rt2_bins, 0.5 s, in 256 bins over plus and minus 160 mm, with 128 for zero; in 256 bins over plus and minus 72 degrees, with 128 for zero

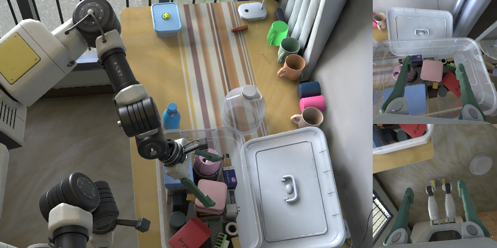R 429 1 310, 0 0 -100, 0 -100 0, 124. L 710 178 251, 68 -15 -72, -22 -98 0, 124. Camera 532 -353 1475, 8 50 -86, 100 -6 6

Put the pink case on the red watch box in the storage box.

1 128 128 128 128 128 128 0 128 128 128 128 128 128 0
